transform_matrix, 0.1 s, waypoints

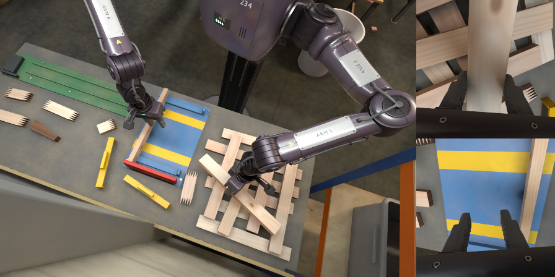R 472 -69 155, -9 21 -97, 36 -90 -23, 38. L 494 291 117, 21 -4 -98, 96 -17 21, 44. Base. Camera 699 261 933, -35 -17 -92, -57 82 6
right matrix: 0.928 0.363 -0.086 0.472 0.373 -0.903 0.211 -0.069 -0.001 -0.228 -0.974 0.155; gripper: 0.038
left matrix: 0.176 0.962 0.207 0.494 0.984 -0.172 -0.036 0.291 0.001 0.210 -0.978 0.117; gripper: 0.044
base: 0.000 0.000 0.000

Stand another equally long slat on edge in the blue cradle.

right matrix: 0.899 0.407 -0.160 0.470 0.437 -0.836 0.333 -0.028 0.001 -0.369 -0.929 0.157
left matrix: 0.361 0.871 0.334 0.472 0.933 -0.337 -0.130 0.239 -0.001 0.358 -0.934 0.124; gripper: 0.034
